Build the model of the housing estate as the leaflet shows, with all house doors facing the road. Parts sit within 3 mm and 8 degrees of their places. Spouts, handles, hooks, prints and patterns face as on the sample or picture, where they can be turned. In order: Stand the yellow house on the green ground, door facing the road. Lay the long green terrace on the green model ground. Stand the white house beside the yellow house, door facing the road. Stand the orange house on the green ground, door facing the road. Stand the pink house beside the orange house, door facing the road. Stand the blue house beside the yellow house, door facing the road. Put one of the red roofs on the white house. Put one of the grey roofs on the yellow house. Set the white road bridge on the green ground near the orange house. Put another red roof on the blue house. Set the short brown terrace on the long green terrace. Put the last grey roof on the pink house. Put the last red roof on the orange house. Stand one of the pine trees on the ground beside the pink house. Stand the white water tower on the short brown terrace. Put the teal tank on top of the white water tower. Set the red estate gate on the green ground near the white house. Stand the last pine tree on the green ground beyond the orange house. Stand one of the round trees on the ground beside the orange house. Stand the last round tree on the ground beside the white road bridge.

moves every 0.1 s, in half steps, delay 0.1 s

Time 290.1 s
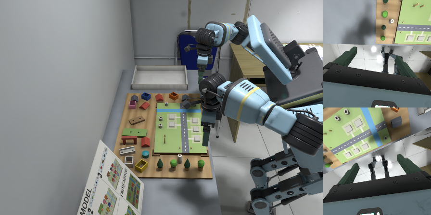C537 R548670545499600500523500597110e602633599 L539671439500600500522500598110e597623388

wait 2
L500500497
L502498493500498500500
L502496487501496501500
L502496485503494503500
L504494480503492503500e518500490
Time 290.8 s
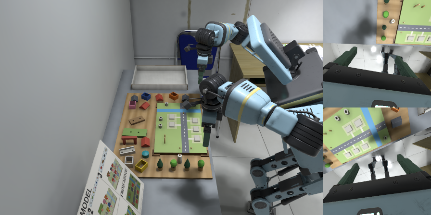C537 R548670545499600500523501597110e602633599 L539670437499600501521500598110e598624387

L505494476503490503500e522498488
L506492473504490502500e522500486
L506494471504490502500e524506481
L507494466506488503500e527508479
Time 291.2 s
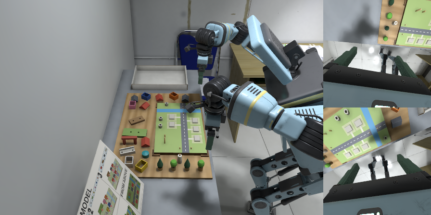C537 R548670545499600500523501597110e602633599 L540669433497600503515498599110e603624383

L510494464506486503500e530512476
L510494464507486502500e530514476
L512498462508486503500e530518473
L513500464510484502500e532518473
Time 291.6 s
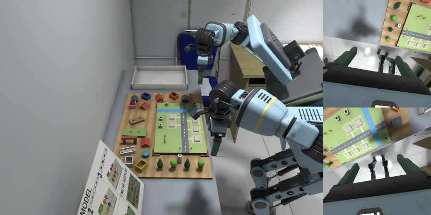C537 R548670545499600500523501597110e602633599 L542668424495600507504493600110e609627378

L514502465510484502500e532522473
L514506465511486501500e531528472
L516508467513486502500e531532472
L514510471514486501500e528536472
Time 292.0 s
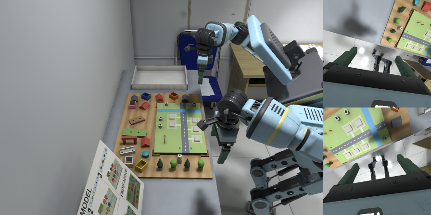C537 R548670545499600500523501597110e602633599 L545668417492599515493485599110e616632372

L514512477516488499500e525540474
L512516481516488499500e521542476
L512518486516490499500e518542478
L510518493516492499500e514546479
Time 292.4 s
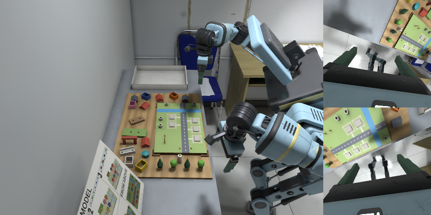C537 R548670545499600500523501597110e602633599 L548671411489596525483473595110e622641366

L507522499517494498500e509550481
L505522506517496498500e502548485
L505520512517498498500e496550487
L502520517517500498500e491552490
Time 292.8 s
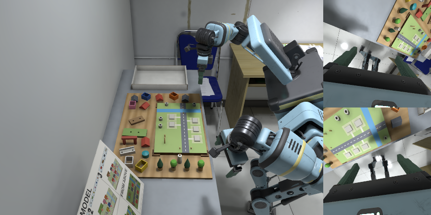C537 R548670545499600500523501597110e602633599 L550675410488593536479463590110e623652362

L499522523514502498500e483548494
L497524527511504498500e476544497
L496524528510506496500e473540500
L494524529507508496500e467536503
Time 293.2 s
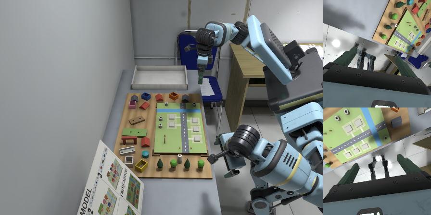C537 R548670545499600500523501597110e602633599 L550680415490587547479452585110e620662360

L491526532503512497500e462534505
L490526531499514499500
L491528532496514498500
Re500502500 L489526532493514498500e458518514
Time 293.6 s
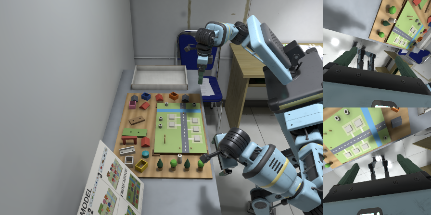C537 R548670545499600500523500597110e602633599 L549686422496586550484450585110e613670361

L489524532492516500500e455510513
Re501500501 L488522535489518499500e452502519
L487520533487516501500e454498518
L490514528486514502500e459494518
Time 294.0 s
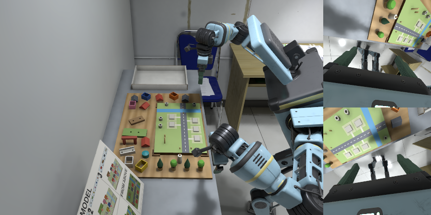C537 R548670545499600500523500597110e602633599 L546691429503589545494455589110e603672365

L490512525486514502500e462490518
Re501498499 L492510524484514503500e466484520
L492508521483514505500e466484520
Re501498499 L491504517483512505500e471480518
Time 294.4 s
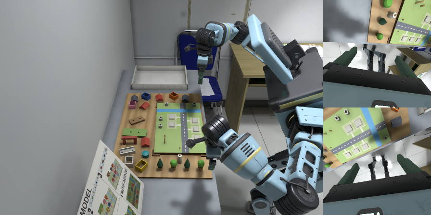C537 R548670545499600500523500597110e602633599 L544694435506594534505465594110e595670369

L491502514484510503500e475474520
L492500510484510503500e476478519
L493498507483508505500e481474517
L491498505483506505500e485476513
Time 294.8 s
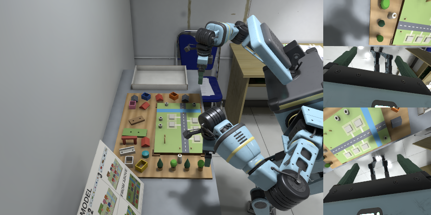C537 R548670545499600500523500597110e602632599 L542695438505597522514478596110e589666373

L493496504486506505500e485474516
L494496503487506504500e489478512
L494496500487506504500
L494496500490504504500e492484510
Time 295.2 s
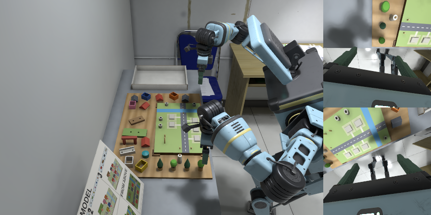C537 R548670545499600500523500597110e602632599 L541694439503599511519488597110e586660376

L496496498490502504500
L497496500491502502500e497486506
L497498500494502503500
L497496500496502501500
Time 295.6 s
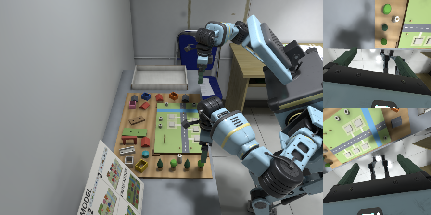C537 R548670545499600500523500597110e602632599 L540693439501600502522498597110e585657378

hold
hold
hold
B506501504
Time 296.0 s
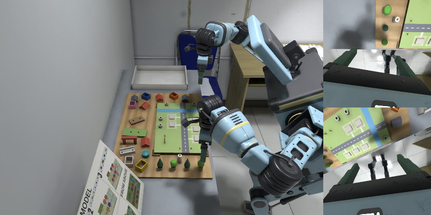C537 R548670545499600500523500597110e602632599 L539693439500600500523500597110e584656379

B518502512
L496504498500500500500 B533504521
B546506528
L492504500 B554508533
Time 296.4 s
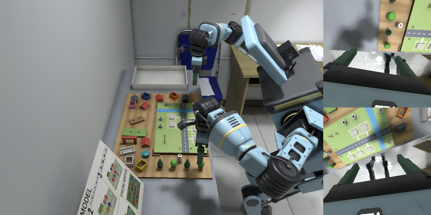C537 R537670541499600500518501598110e591632597 L533693434499600500519500598110e581656377

B557508536
B555508535
B550507532
B540506525
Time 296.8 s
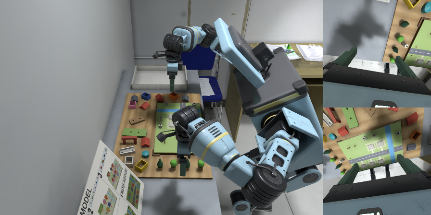C537 R508670528500600500508500600110e557632590 L515693421500600500508500600110e570656370

B527504518
B512502508
hold
hold
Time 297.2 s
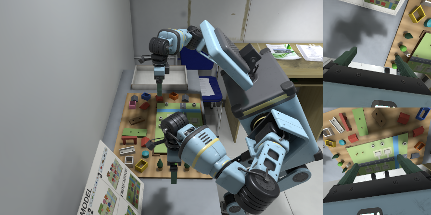C537 R496671521500600500503500600110e539632584 L508693415500600500504500600110e564656365

hold
hold
hold
hold
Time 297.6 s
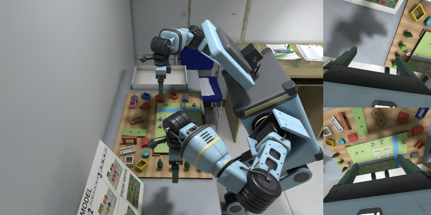C537 R497670521499600500503500600110e540632584 L509693415500600500504500600110e565656365

hold
R502488511 L493500507500504500460
R503478521 L481500517500508500460
R504472526 L467500535500514500460
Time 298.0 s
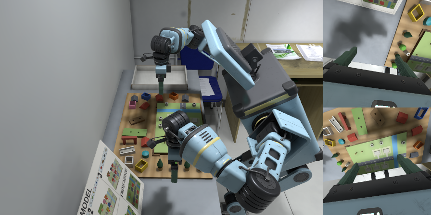C537 R497669523499600500503500600110e540632585 L508693416500600500506500600110e564656366

R503474524 L452500549500522500500
R502486514 L439500561500526500500
L430504569500530500465
L427520571500532500500e433492566
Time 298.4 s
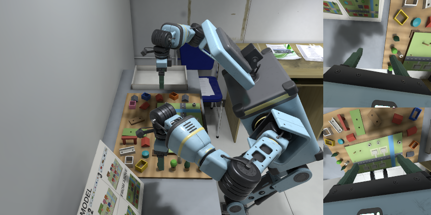C537 R498664527499600499503501600110e542631588 L496693428500600500523500597073e553654374

R500500500 L427540571501532501500e437500568
L430564569501532501500
L435582565500530500500
L445588553499524501500
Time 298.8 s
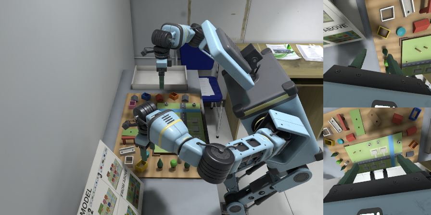C537 R498664527499600500503500600110e542631588 L481704443501600500546499589059e538654389

L459584538500518503500
L478564520501510501500
L491540508e493512507
L497520503
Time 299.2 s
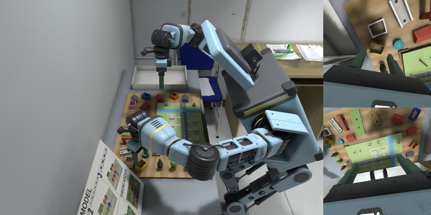C537 R498664527499600500503500600110e542631588 L474720451501600500556499583059e531663399

hold
hold
hold
L499508499
L499518499
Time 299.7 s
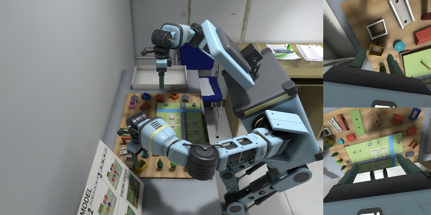C537 R498664527499600500503500600110e542631588 L473721451500600500556500583059e531663399

L500534497500502500500
L500542497
L501538499
L500524500
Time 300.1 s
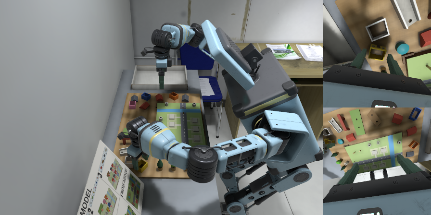C537 R498664527499600500503500600110e542631588 L473728450500600500556500583059e530666399

L500510500
L500504500
hold
L500500500500500500482
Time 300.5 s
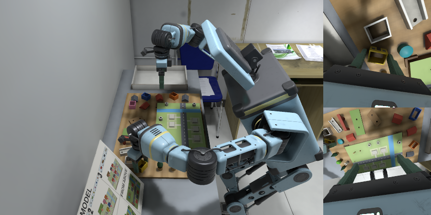C537 R498664527499600500503500600110e542631588 L473731450500600500556500583059e530668398

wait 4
L500500500500500500495
hold
hold
R492502497500500503460 L500480500
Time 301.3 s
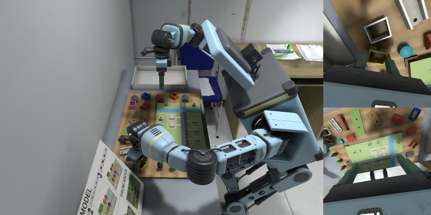C537 R498664527499600500503500600110e542631588 L473731450500600500556500583045e530668398

R483506491 L501458501
R470522482500502506500 L511434512500498500500e504462499
R453544475500502508500 L526424523500494500500
R438566467501502510500 L548440541500488500500
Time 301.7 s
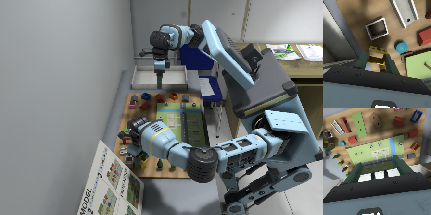C537 R494667525497600499504501600080e540632585 L474723451500600501556500583045e531664398

R427582461501504513500 L568470560500482500500
R420590456501504513500e471536448 L580490573499480499500
R421590458501502513500e470544443 L587498578499480499500
R426590460499502514500e473548446 L591500580501478499500
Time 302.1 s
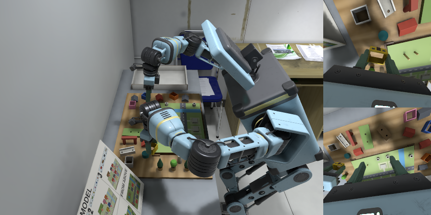C537 R479683517489599500506500600070e534639576 L488714464500600500545500589045e531658399

R431590463499502514500 L590502578501478499500
R446590470501502510500 L589500581501478499500e485482546
R461590478501502507500 L589500581500478500500e485478554
R476588489 L591500580500478500500e484480560
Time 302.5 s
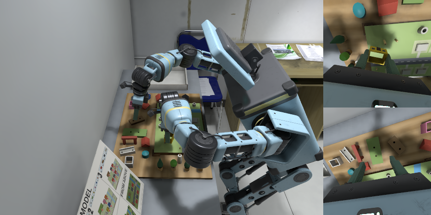C537 R465703509481598501508500600070e528651564 L508714481500600501530499595045e529655407

R490582495 L588500579501478499500e485482567
R497562500 L588500579501476499500
R500540500499500501500 L587506578500478500500
R500516500 L575522565500482500500
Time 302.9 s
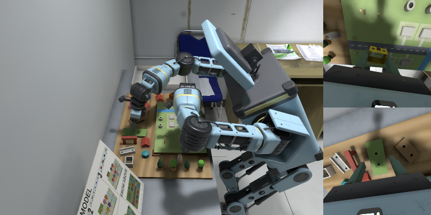C537 R461719507479598501508500600070e526660562 L525714497500600501516499599045e525651422

L554538548501486499500
L533542527501492499500
L514534512500496500500
R500500500 L503518503
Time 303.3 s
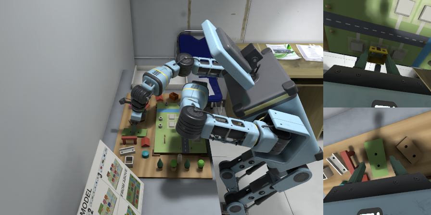C537 R461723507479598501508501600070e526661562 L541720510501600500503499600045e524652436

hold
L500500500
hold
R500502500
R500514500 L500502500501500499500
